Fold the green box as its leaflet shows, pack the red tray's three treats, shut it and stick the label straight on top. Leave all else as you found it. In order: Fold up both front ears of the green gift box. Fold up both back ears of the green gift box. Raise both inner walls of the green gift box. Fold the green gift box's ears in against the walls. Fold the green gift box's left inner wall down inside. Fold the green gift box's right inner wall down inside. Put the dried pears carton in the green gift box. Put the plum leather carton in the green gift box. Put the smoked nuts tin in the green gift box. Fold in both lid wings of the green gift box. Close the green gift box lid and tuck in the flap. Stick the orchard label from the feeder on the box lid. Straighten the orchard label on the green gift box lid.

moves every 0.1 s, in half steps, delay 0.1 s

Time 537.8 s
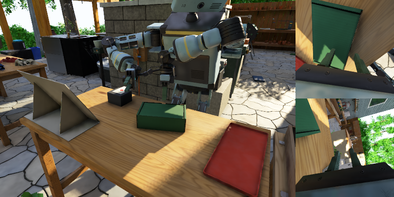C525 R470584462483511402498401490030e433546568 L522601464496598479516521596060e587517445

B499500499
B493498491
B482496475
B470494457
B459493444
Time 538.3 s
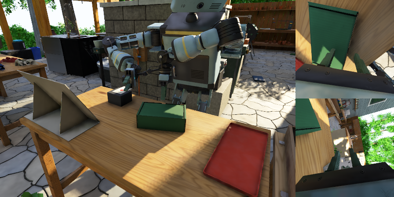C525 R467585468480511403498401489030e434546576 L519602468496598480519521596060e584517448

B453492437
B452491435
B456492438
B463493448
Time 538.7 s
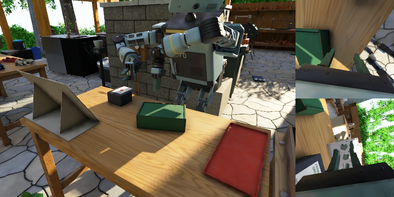C525 R460584509463510408496401490030e446546620 L511601500492598480536521591060e571517467

B473495462
B485497479
hold
L496504496
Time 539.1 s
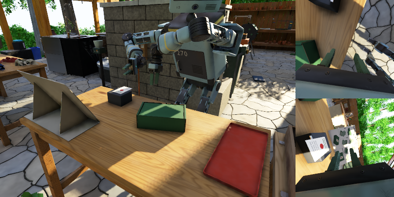C525 R459584536452510413495401491030e458546648 L508601521490598481547522586060e563517481

hold
hold
hold
hold
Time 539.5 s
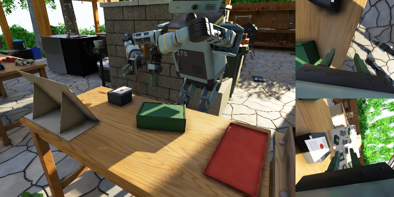C525 R458584535452511413495401491030e458546647 L508602520490598482547521586060e563517481

hold
hold
hold
R504504502502502498500 L515492475502480502464
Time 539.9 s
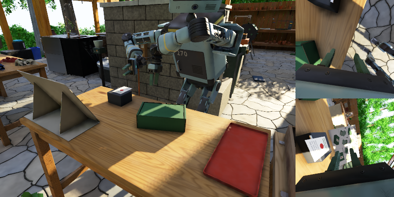C525 R458584535452511413495401491030e458546647 L508602520490598482547521586060e563517481

R508510502504502498500 L530484447504458502500
R510514500504502498500 L537480429506446502500
R510514502504504496500 L539480427508442502500e558484454
R510516504506504496500 L541480428508442502500
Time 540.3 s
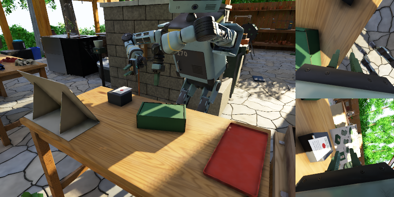C525 R459586536451513414494401489030e458546646 L513599511493598482523519595024e570515474

R512518506506504496500 L541478428506442502500
R514518505506504496500 L541480428506442502500
R514518505508504496500 L539478427506442502500e567486467
R514520505508504496500 L539478427506442502500
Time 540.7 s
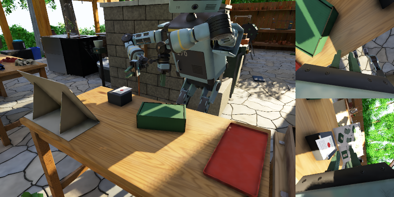C525 R462590537449518416490402485030e458548644 L522594495497599486480514597024e584513465

R514520507506504494500 L539478427506442502500
R514520505506504496500 L539480429506442502500
R512516504506504496500 L539478427506442502500
R512514504506504496500 L539480427506442502500e563494484
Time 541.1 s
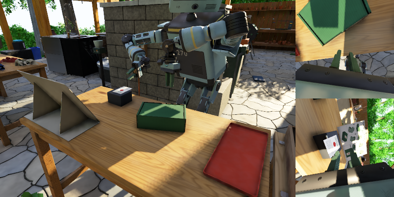C525 R465594538447524419487403480030e457549642 L531589479501600491440508579024e599512459

R510514504504504496500 L539480427506442502500
R510512502504504498500 L537478429506442504500
R508510502504502498500 L537478429506442502500
R506508502504502498500 L532482437506450502500
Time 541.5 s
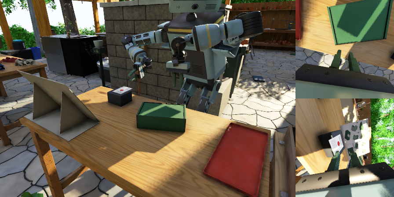C525 R467597539445528421484404477030e457550640 L539585464501600496411502546024e613511456

R504508502 L526486451504460502500
R504506500502502498500 L515492473502476500500e520494501
hold
R500500500500500500500
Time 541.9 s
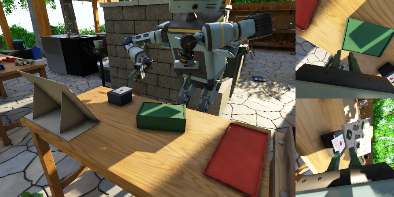C525 R469598539445531423482405475030e457551638 L545582453500600500402500517024e621512455

hold
hold
hold
hold
R496526498492500506500e502518490
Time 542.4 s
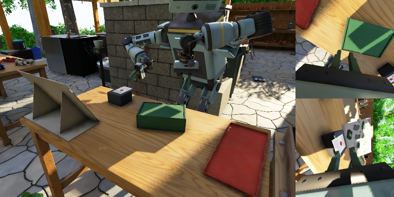C525 R469598539445531423482405475030e457551638 L545582453500600500402500517024e620511455

R494552494484500511500e509544480
R487560481479500513500e511554470
R477552467482500511500
R473532461490500508500
